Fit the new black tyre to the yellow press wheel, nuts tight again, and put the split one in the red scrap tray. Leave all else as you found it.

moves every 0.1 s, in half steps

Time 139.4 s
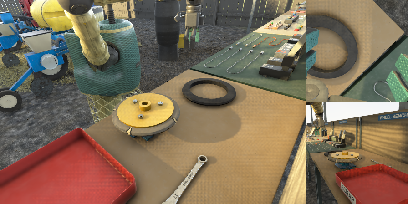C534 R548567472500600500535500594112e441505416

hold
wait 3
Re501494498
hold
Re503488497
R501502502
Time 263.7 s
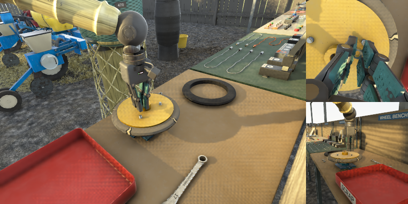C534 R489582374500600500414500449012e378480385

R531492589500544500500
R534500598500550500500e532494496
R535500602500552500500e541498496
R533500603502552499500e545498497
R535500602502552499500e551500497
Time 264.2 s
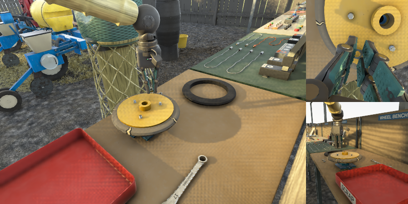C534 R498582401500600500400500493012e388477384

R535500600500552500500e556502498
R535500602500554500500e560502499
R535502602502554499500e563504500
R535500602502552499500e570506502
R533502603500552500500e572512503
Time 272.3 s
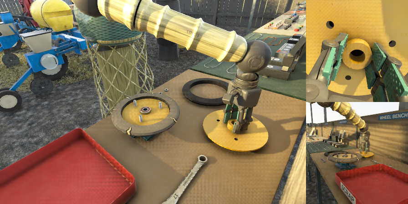C534 R568605367500600500472500596041e460506400

R498516501e499518502
R498506501e500512500
hold
hold
R501502502500498500513
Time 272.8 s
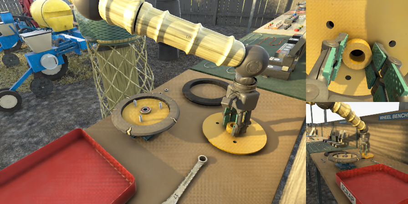C534 R568608367500600500472500596041e460508400

hold
R500500500
hold
R500494500
R501470502
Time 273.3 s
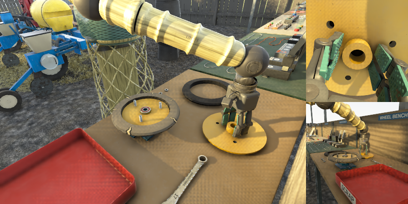C534 R568608367500600500471500596054e460508400

R498440501
R490414501500496500500e469446480
R473404502500490500500e454440472
R442420503500476500500e430438463
R414446505502462499500e403450456
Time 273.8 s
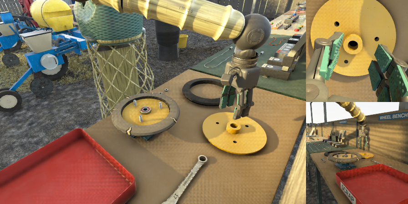C534 R562587368500600499463501593054e450493394

R394476509502452501500e387468459
R388494509502450501500e389480465
R386506509502450501500e391488470
R388508509502448501500e392492476
R392504508501450502500e399486483
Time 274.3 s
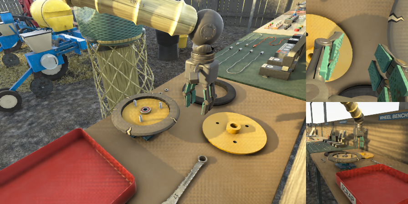C534 R533585370501600500425501567054e420487385

R398506510501456502500e409490488
R421506507502466501500e427494493
R447504504502476501500e451500496
R475502501
R492502502501496502500
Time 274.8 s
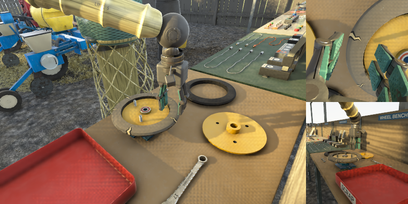C534 R515586371500600500410500544054e403485383

hold
R502500499500500500500
R500504500
R502520501
R502536501
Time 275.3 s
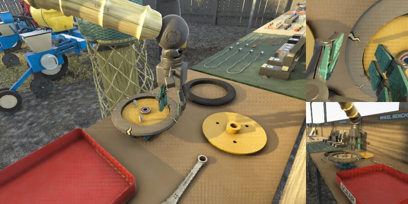C534 R515588372500600500410500544054e403486383

R502542499e508526500
R499534498e500522500
R500518500
hold
hold
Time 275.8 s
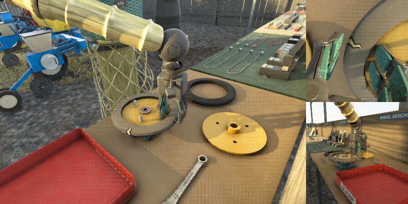C534 R515595371500600500410500544054e405490383

R501498502500500500460
R500500500500500500460
R500500500500500500460
R501500502500500500463
hold
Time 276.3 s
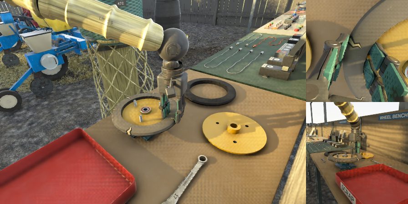C534 R515595371500600500410500543037e405490383

hold
hold
hold
R500474500
R497448497e487476500
R483432486501496502500e473470500
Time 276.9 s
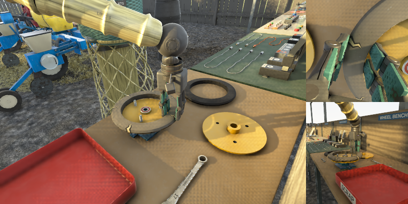C534 R515590371501600500410501544037e403487383

R465436473501492502500
R442458453501490502500
R424482435503486503500e440492501
R416498429503484503500e436504503
R414498430501486502500e439504504
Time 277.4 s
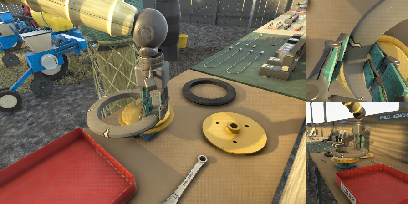C534 R499581358501600500405501532037e387483383

R415496432501486502500e439502506
R417496431501486504500e445506506
R417496431499486504500e452504508
R417498431499486504500e454502508
R415498432501484504500e457502509
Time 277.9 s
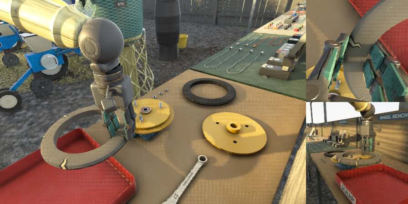C534 R476581339501600500402501518037e371485386

R416494429501484502500e459498510
R417500433501486502500e461510510
R419500433499488504500e471508507
R436524446499490504500
R456546465499492504500
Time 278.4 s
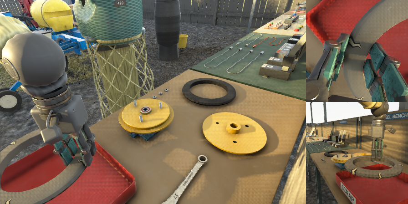C534 R454584321502600500400502504037e361487388

R478550484
R494540495
R503520503
hold
hold
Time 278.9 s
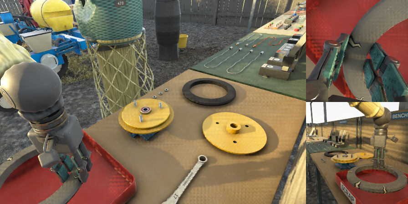C534 R451593318501600500400501502037e362491388

hold
hold
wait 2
R501494502499500504500
hold
hold
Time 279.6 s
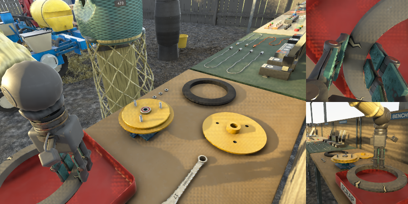C534 R451592318500600500400500502037e362491388

hold
R501516502e504514501
R501536502
R501550502501500504500
R502548499
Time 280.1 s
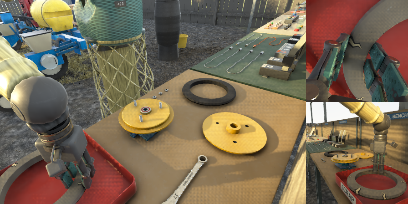C534 R451601318500600500400500502037e364495387

R501542502
R501528504
R501518502e504518501
R501514502e504516501
Re502504499
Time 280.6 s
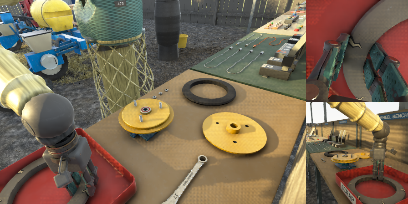C534 R451609318500600500400500502037e366500387

R501498502
hold
hold
hold
R501500502500500500513
hold
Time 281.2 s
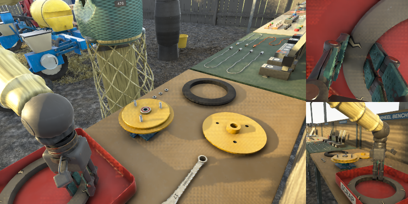C534 R451609318501600500400501502040e365500387

hold
hold
R500494500
R500472500
R502444501
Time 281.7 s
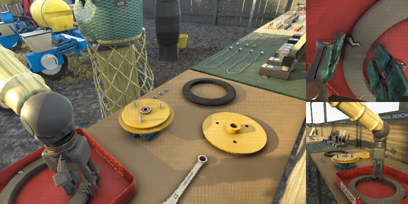C534 R451608318500600500400500502050e365499387

R506416505500502500500
R512404511500504500500e482454503
R531414528500516500500e490460503
R552438547501526502500e510470497
R569468563501534502500
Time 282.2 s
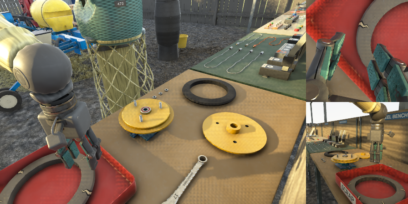C534 R457586324500600500401500513050e363488387

R580488570500540500500
R578500572502542499500e538494493
R578498571502540499500e541494492
R580498572500540500500e545498491
R582496571500540500500e553494490
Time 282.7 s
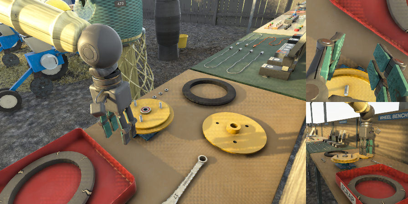C534 R478584343500600499413500549050e373484385

R581502574500540500500e556498491
R578500572500540500503e558496493
R580496572502540499500e561490494
R578500572502542499500e565496495
R580500572500542500500e566498497
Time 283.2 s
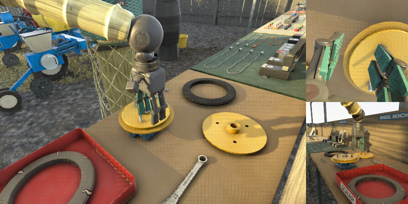C534 R500584363500600500437500578053e390483383

R580500572499540498500e568500498
R578498571499540498500e569502500
R578498571500540500500e574500503
R578500572500540500500e573498505
R580500572500540500500e578498508
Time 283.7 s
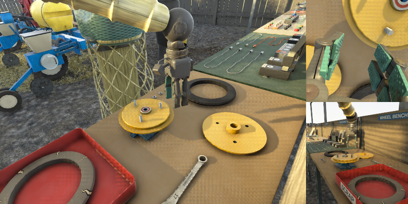C534 R521584382500600500471500596053e409482383

R578500572500540500500e576500510
R578500572500542500500e575502513
R578500571499542498500e580506516
R580500570499540498503e581502519
R578508571500540500503e580508522
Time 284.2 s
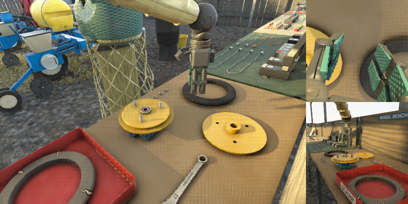C534 R543584401500600500509500600053e431483387

R575520567500538500503e578518524
R560540553499530498500e570530523
R541560540501520498500
R521556521501512498500
R506542507
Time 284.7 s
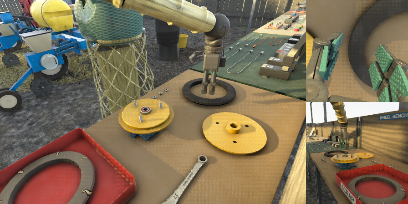C534 R557595414500600500533500594056e448490393

R500522500
hold
hold
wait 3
R499500498
hold
